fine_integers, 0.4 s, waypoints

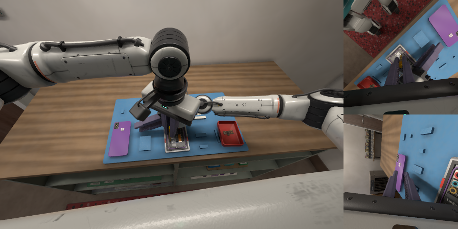R 417 81 55, 5 90 -44, -2 -44 -90, 20. L 340 -32 132, 0 0 -100, 60 80 0, 10. Base. Head -8 54. Camera 142 -9 505, 58 -8 -81, -13 -99 0
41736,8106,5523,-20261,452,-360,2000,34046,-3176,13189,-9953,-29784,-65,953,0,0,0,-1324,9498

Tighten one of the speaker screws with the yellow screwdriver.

41764,8090,5525,-20260,452,-360,2000,34118,-3121,13089,-18838,-25148,-75,0,0,-8,-1,-1335,9489
